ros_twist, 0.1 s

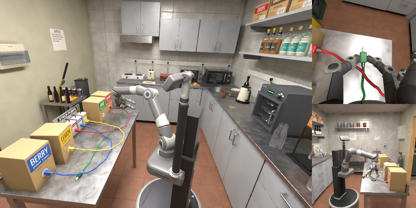R 699 -328 86, 13 -55 -83, -92 -39 11, 14, tips 0 -22 175, 30 126 155, 0 16 178, -30 121 160. Base. Camera -214 890 736, 37 -85 -37, -91 -41 4

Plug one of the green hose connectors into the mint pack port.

twist: {linear: {x: -0.004, y: 0.123, z: 0.135}, angular: {x: 0.28, y: 0.16, z: 1.02}}
gripper: {position: 0.000}
thumb: {thumb_x: 0.000, thumb_y: 0.000, thumb_z: 0.000}
index: {index_x: 0.000, index_y: 0.000, index_z: 0.000}
middle: {middle_x: 0.000, middle_y: 0.000, middle_z: 0.000}
ring: {ring_x: 0.000, ring_y: 0.000, ring_z: 0.000}
cmd_vel: {linear: {x: 0.000, y: 0.000}, angular: {z: 0.00}}
